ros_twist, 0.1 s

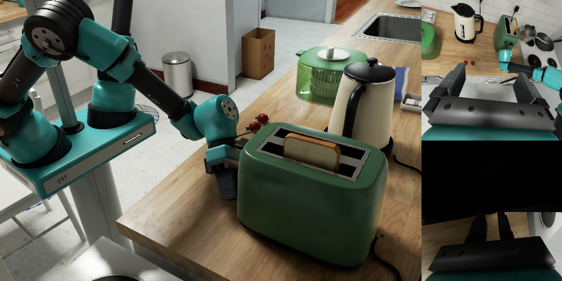R 741 -45 37, 58 -48 -66, 8 -77 63, 23. L 387 205 436, 84 -11 -53, -4 -99 13, 94. Camera 1140 -538 596, -57 62 -55, 76 65 -6

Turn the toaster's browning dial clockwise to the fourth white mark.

right_twist: {linear: {x: 0.003, y: 0.005, z: 0.001}, angular: {x: 0.35, y: 0.08, z: 0.00}}
right_gripper: {position: 0.018}
left_twist: {linear: {x: 0.000, y: 0.000, z: 0.000}, angular: {x: 0.00, y: 0.00, z: 0.00}}
left_gripper: {position: 0.094}
